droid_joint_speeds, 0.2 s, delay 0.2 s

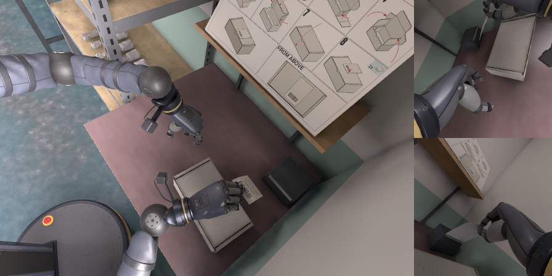R joints 31 17 -50 96 -58 -53 74, 669 -80 962, 89 -13 -45, 46 8 89, 0, tips 15 41 123, 17 52 125, 6 45 64, -11 43 56, -22 42 51. L joints 54 32 -47 95 54 -82 15, 583 130 914, -12 3 -99, -85 52 12, 41, tips 15 -8 124, 15 -85 125, 6 -44 74, -10 -40 66, -22 -39 59. Torso joints 674. Base. Camera 470 -164 1528, 26 40 -88, 93 -34 13

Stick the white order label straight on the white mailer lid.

[-0.29, 0.12, -0.10, 0.22, -0.31, -0.13, 0.18, 1.00, 0.000, 0.000, 0.000, 0.000, 0.000, 0.000, 0.000, 0.000, 0.000, 0.000, 0.000, 0.000, 0.000, 0.000, 0.000, 0.08, -0.29, -0.11, -0.12, -0.12, -0.01, 0.09, 0.56, 0.000, 0.000, 0.000, 0.000, 0.000, 0.000, 0.000, 0.000, 0.000, 0.000, 0.000, 0.000, 0.000, 0.000, 0.000, 0.003, 0.000, 0.000, 0.00]
